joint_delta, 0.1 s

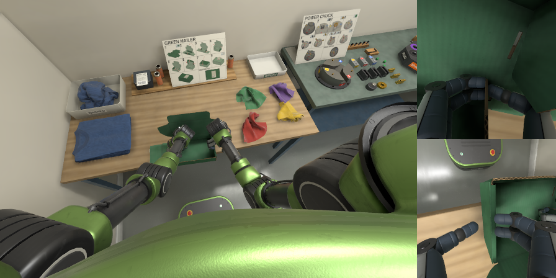R joints -14 1 84 -23 -92 -73, 446 -136 869, 2 27 -96, 3 96 27, 24, tips 0 -21 129, 12 20 129, -12 19 129. L joints -26 23 39 -36 -84 -43, 506 93 797, 10 2 -99, -13 99 1, 0, tips 0 8 123, 12 -8 124, -12 -5 127. Torso joints 803. Base. Camera 85 -12 1787, 41 -9 -91, -21 -98 0

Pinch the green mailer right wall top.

R495508470494511513495t500504500i500497503m500497503 L497500486497504508500t500496498i500503501m500502499 T498 B500500500
